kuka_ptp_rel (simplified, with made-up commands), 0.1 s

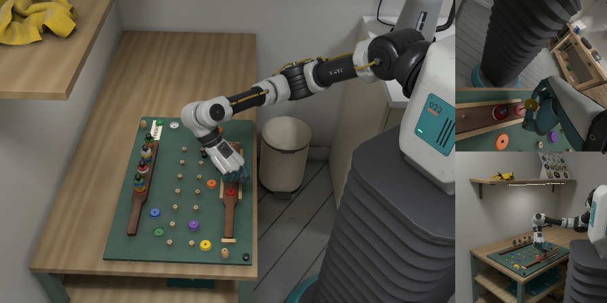R joints 3 49 99 87 -105 -96, 314 -379 91, 0 0 -100, -35 94 0, 14, tips 16 26 107, 17 66 108, 6 44 64, -10 42 57, -21 41 52. Torso joints 441. Base. Camera 769 324 1048, -37 -60 -71, -85 53 0

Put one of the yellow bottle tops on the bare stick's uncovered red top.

PTP_REL {A1 -0.01, A2 -0.15, A3 0.05, A4 -0.14, A5 -0.02, A6 0.04}
GRIP(0.0)
